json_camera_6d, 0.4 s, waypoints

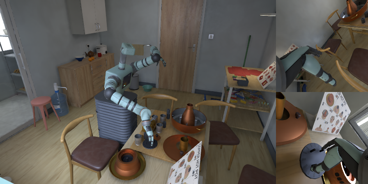R 86 345 1192, 2 91 42, 23 40 -89, 41, tips 13 3 104, 12 76 105, 5 37 55. L 269 -311 2000, 1 91 42, -88 -19 43, 81, tips 13 10 103, 18 -89 104, 3 -90 105. Base. Camera 1658, -1 -91 -42
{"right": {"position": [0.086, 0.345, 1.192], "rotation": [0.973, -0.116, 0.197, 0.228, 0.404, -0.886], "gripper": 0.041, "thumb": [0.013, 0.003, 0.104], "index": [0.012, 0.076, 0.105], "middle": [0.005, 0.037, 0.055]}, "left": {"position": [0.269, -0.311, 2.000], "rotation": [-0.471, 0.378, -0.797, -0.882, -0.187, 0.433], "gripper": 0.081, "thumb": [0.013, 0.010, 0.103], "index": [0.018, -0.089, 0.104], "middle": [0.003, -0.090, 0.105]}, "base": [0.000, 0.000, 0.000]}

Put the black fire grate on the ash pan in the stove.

{"right": {"position": [0.008, 0.340, 1.121], "rotation": [0.981, 0.066, -0.181, -0.192, 0.410, -0.891], "gripper": 0.026, "thumb": [0.013, 0.009, 0.105], "index": [0.013, 0.069, 0.105], "middle": [0.005, 0.037, 0.055]}, "left": {"position": [0.269, -0.310, 1.999], "rotation": [-0.471, 0.377, -0.797, -0.882, -0.187, 0.433], "gripper": 0.081, "thumb": [0.013, 0.010, 0.103], "index": [0.018, -0.089, 0.104], "middle": [0.003, -0.090, 0.105]}, "base": [0.000, 0.000, 0.000]}
